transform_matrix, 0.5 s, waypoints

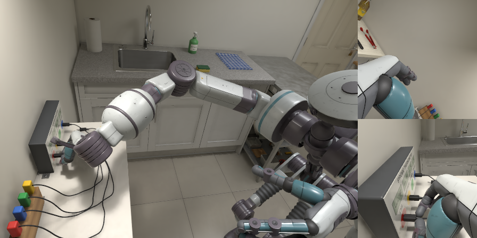R 957 -475 953, 51 -29 -81, -48 -88 1, 0, tips 21 46 134, 27 70 137, 9 55 79. L 683 86 1254, 51 -84 -21, -85 -53 5, 119, tips 21 14 152, 30 -130 154, 6 -130 154. Base. Camera 987 185 1612, -51 -62 -60, -83 54 14
right matrix: 0.715 -0.483 0.506 0.957 -0.388 -0.876 -0.287 -0.475 0.582 0.009 -0.813 0.953; gripper: 0.000; thumb: 0.021 0.046 0.134; index: 0.027 0.070 0.137; middle: 0.009 0.055 0.079
left matrix: 0.153 -0.847 0.509 0.683 -0.151 -0.529 -0.835 0.086 0.977 0.051 -0.209 1.254; gripper: 0.119; thumb: 0.021 0.014 0.152; index: 0.030 -0.130 0.154; middle: 0.006 -0.130 0.154
base: 0.000 0.000 0.000

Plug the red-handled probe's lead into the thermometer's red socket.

right matrix: 0.717 -0.480 0.505 0.956 -0.386 -0.877 -0.285 -0.475 0.580 0.009 -0.815 0.951; thumb: 0.026 0.067 0.122; index: 0.031 0.049 0.123; middle: 0.009 0.056 0.078
left matrix: 0.155 -0.847 0.508 0.686 -0.152 -0.529 -0.835 0.085 0.976 0.053 -0.211 1.252
